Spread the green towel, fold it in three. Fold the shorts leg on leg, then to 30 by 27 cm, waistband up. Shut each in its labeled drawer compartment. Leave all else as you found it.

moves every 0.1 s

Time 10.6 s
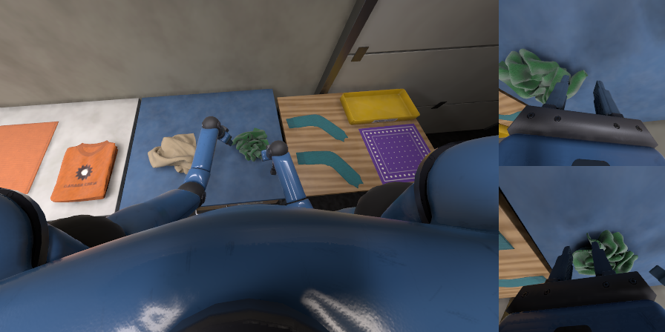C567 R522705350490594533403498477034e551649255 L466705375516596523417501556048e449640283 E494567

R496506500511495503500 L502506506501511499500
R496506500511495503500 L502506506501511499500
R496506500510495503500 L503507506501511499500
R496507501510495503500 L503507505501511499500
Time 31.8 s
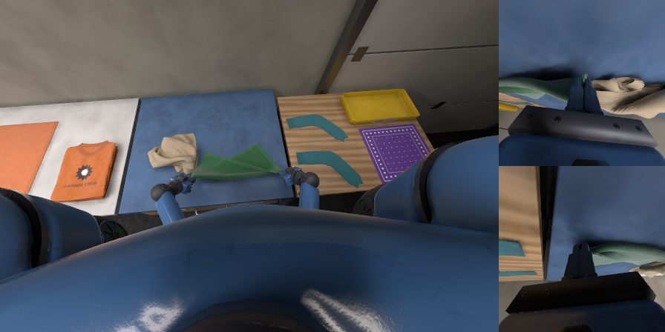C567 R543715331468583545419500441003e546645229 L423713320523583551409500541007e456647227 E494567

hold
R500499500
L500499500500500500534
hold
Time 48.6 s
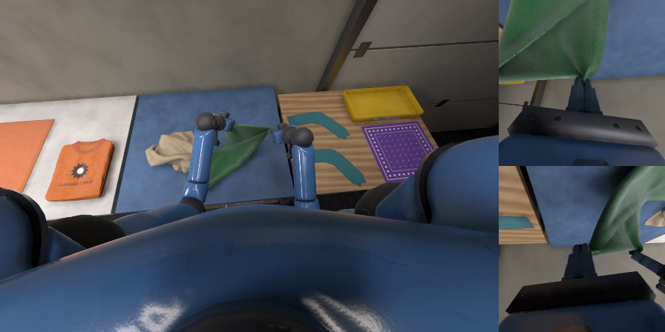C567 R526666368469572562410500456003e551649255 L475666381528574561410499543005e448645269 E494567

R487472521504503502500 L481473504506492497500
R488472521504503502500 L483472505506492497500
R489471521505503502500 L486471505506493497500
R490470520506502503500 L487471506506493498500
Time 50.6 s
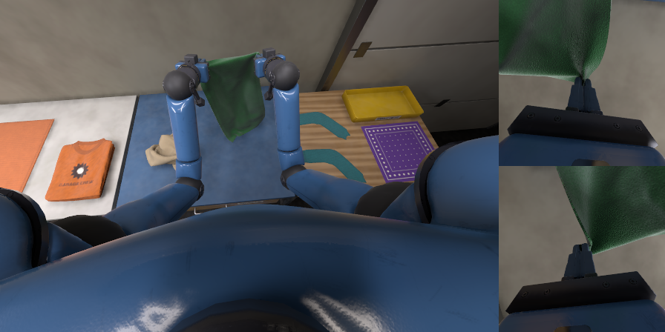C567 R507604405473538588404500471003e539637298 L455604399507537592400500507005e447638287 E494567

R503500500501501500500
R503500500 L499501500
hold
hold
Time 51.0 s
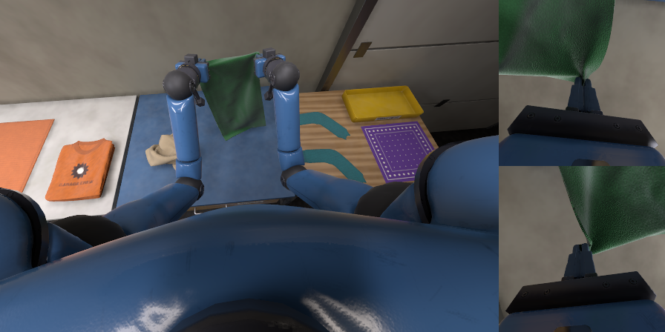C567 R507604405473538589404500471003e539638298 L455604399507537593400500507005e447638287 E494567

hold
hold
hold
hold
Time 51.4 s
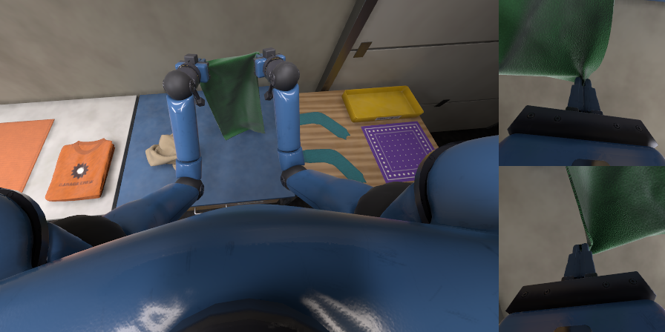C567 R507604405473538589404500471003e539638298 L455604399507537593400500507005e447638287 E494567

hold
hold
hold
hold
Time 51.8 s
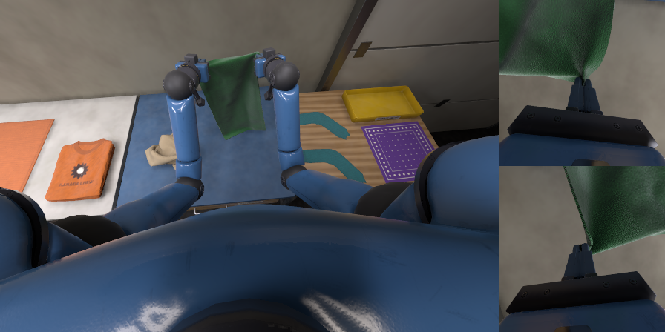C567 R507604405473538589404500471003e539638298 L455604399507537593400500507005e447638287 E494567

hold
R502499504 L499499503
R502497508501501501500 L499497508501499500500
R501495513503501501500 L498496514502499500500
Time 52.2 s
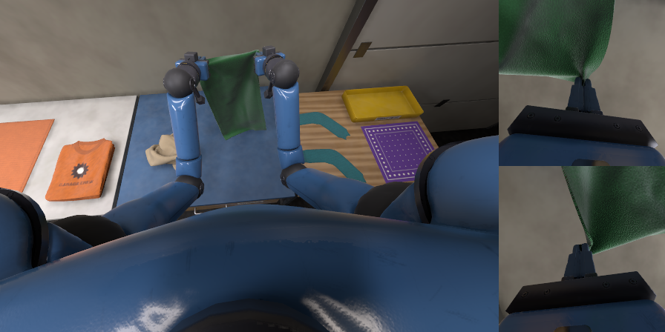C567 R507603408473536589404499471003e539637299 L455603401507536593400500507005e447637289 E494567

R500494518504502501500 L498495519503500500500
R500493519503502501500 L498494520503500500500
R500493519503501500500 L497493519503499501500
R500493518504501500500 L497493519504499501500
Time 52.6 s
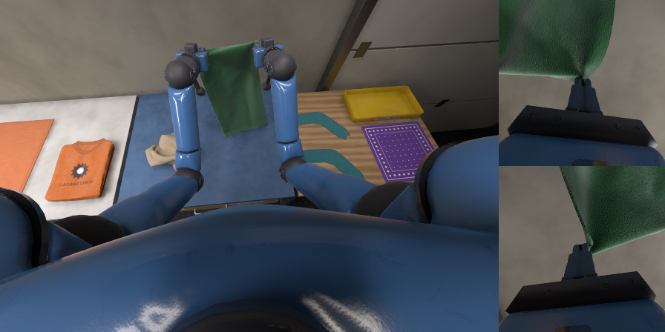C567 R506600416473532591404500472003e538634303 L454600410507532595400500507005e447634293 E494567

R500493517504501501500 L498493518504499500500
R500494514503501501500 L498494515
R501496510 L499496511501499500500
R501498505501501500500
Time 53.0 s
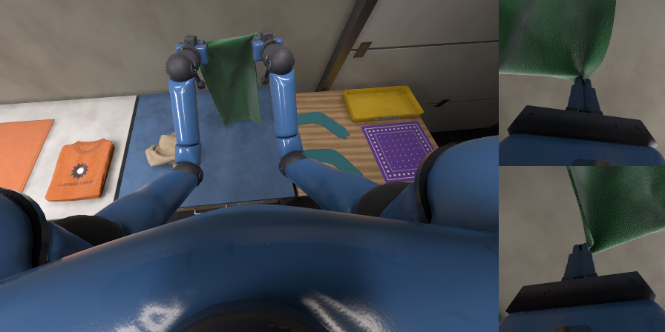C567 R505597421473528592404500472003e537631307 L453598416506529596400500506005e447631297 E494567

L499500501501500501500
R502500500
hold
hold
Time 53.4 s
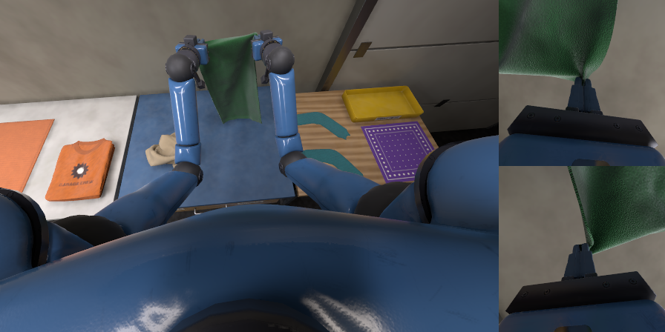C567 R505597422474528592404500473003e537631308 L453597416506528596400500507005e447631297 E494567

R502500500 L500500500
R502494500e501494499 L500494500e500493500
R502485499e501485499 L500485500e500484500
R502478499e500479500 L500478499e500479501
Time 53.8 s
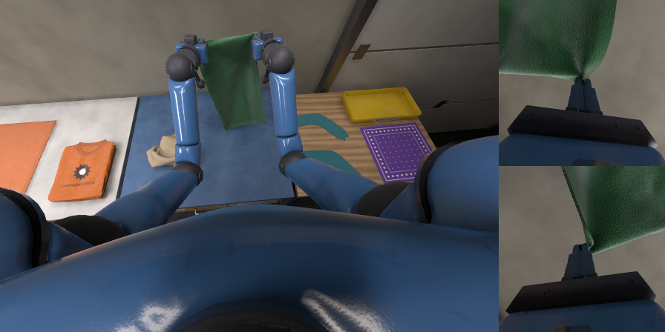C567 R505597421474528592404500473003e537632307 L453597416506528596400500507005e447632297 E494567

R502475499e500478501 L499476498e500478502
R502476499e500479501 L499476499e500478502
R502481500e501481499 L499481500e500480500
R502489500e501484496 L500489500e500484497
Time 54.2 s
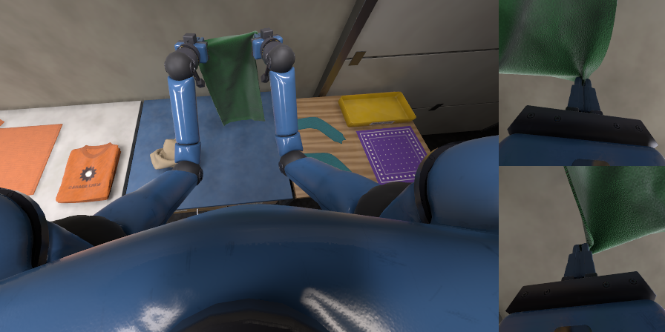C567 R505596422474528592404500472003e537632308 L453596416506527596400500507005e447632298 E494567

hold
hold
R501501500
hold
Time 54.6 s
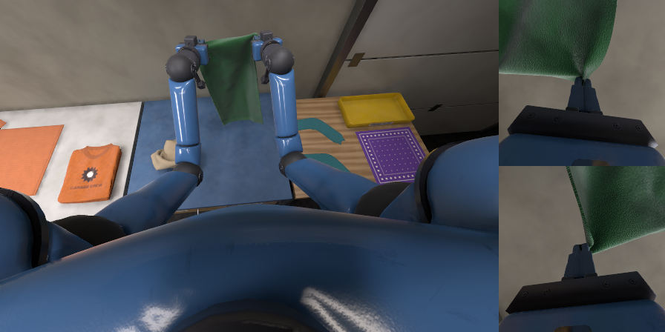C567 R505598422474528592404500473003e537631307 L453598416506528596400500507005e447631297 E494567

hold
hold
B499496500
B495487500
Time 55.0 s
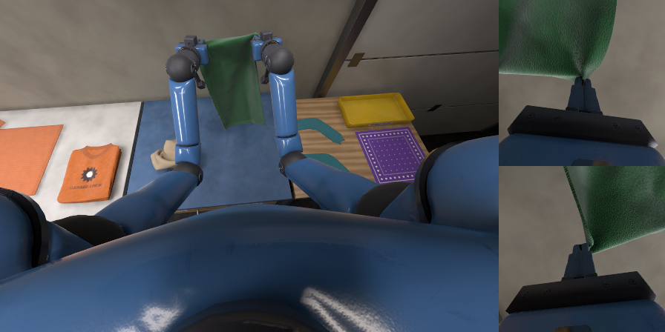C567 R505598422474528592404500473003e537631307 L454598416506528596400500507005e447631297 E494567

B490476500
B487468500
B485464500
B486465499
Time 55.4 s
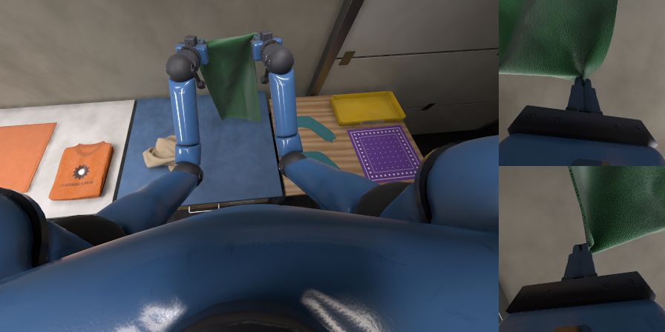C567 R505598422474528592404500473003e534631308 L453598416506528596400499507005e444631298 E494567

B489472499
B493483500
hold
hold
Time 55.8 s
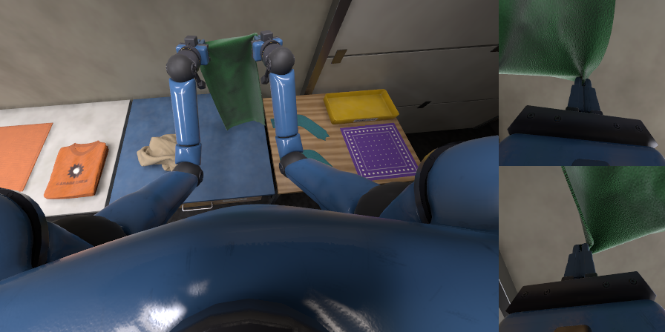C567 R505598422473528592404499472003e535631308 L453597416506528596400499507005e445631297 E494567

hold
hold
hold
hold
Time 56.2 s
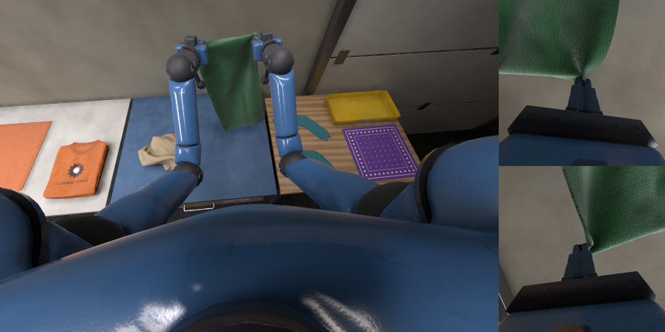C567 R505598422474528592404500473003e539631307 L454598416507528596400500507005e448631297 E494567

hold
hold
hold
hold
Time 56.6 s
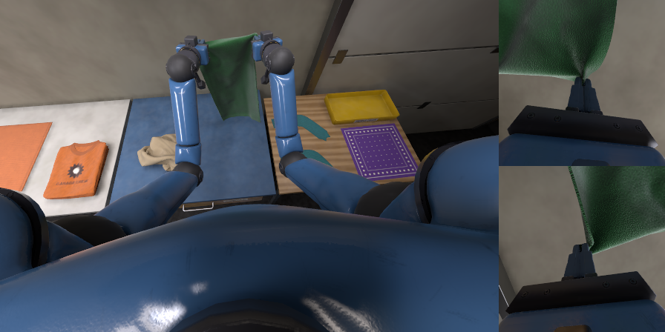C567 R505598422474528592404500473003e536631307 L453598416506528596400499507005e446631297 E494567

R498500500500500500500 L498500500500500500500
hold
hold
hold
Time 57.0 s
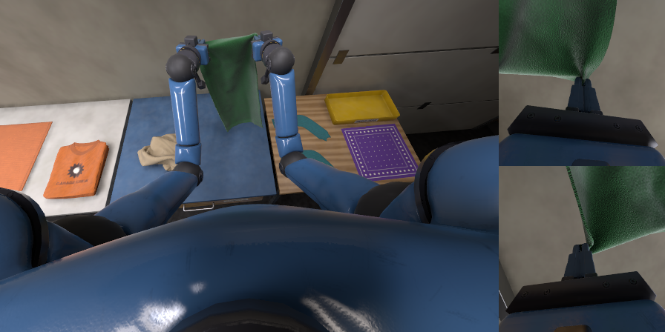C567 R505598422473528592404500472003e537631307 L454598416507528596400500507005e447631297 E494567

hold
hold
hold
hold
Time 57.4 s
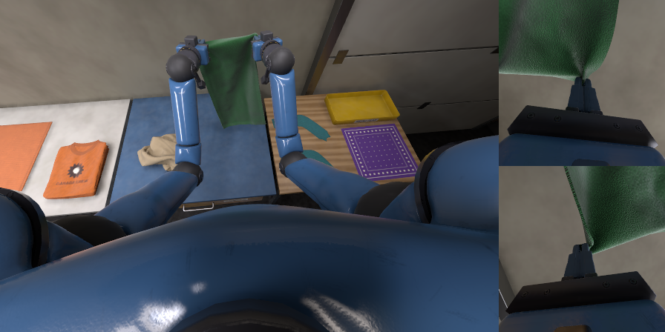C567 R505598422473528592404500472003e537631307 L454598416507528596400500507005e447631297 E494567

hold
hold
hold
hold
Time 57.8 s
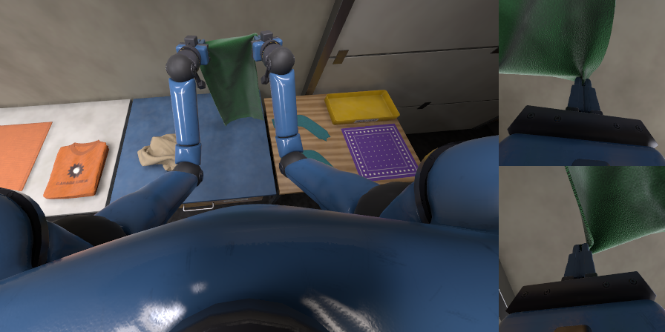C567 R505598422473528592404500472003e537631307 L454598416507528596400499507005e447631297 E494567

hold
hold
hold
hold
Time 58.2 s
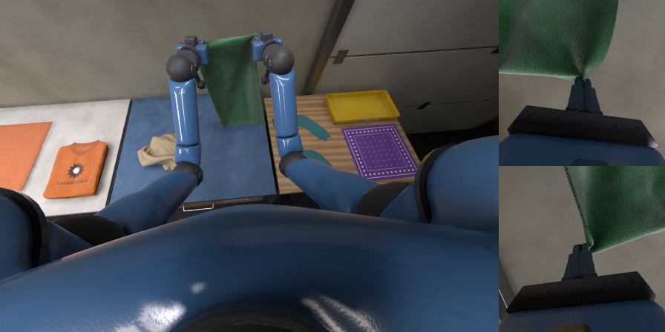C567 R505598422473528592404500472003e537631307 L454598416507528596400500507005e447631297 E494567

hold
hold
hold
hold
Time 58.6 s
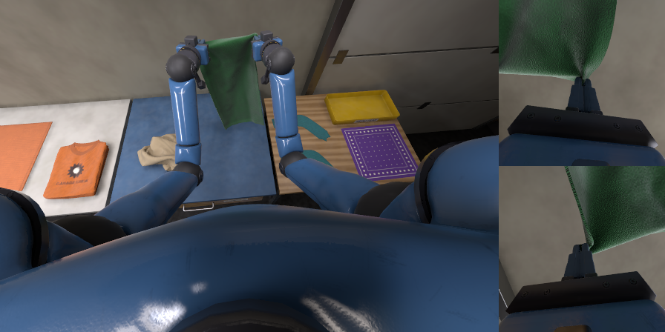C567 R505598422473528592404500472003e537631307 L454598416507528596400500507005e447631297 E494567

hold
hold
hold
hold
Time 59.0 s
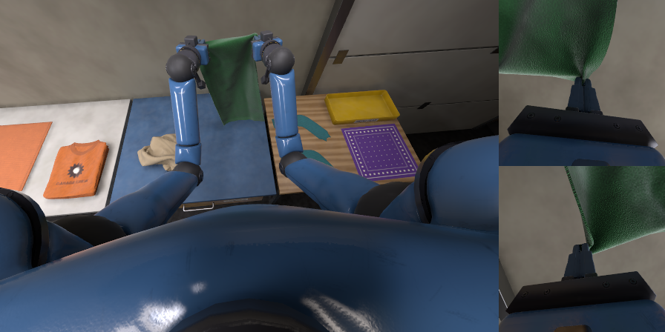C567 R505598422473528592404500472003e537631307 L454598416507528596400500507005e447631297 E494567

hold
hold
hold
hold
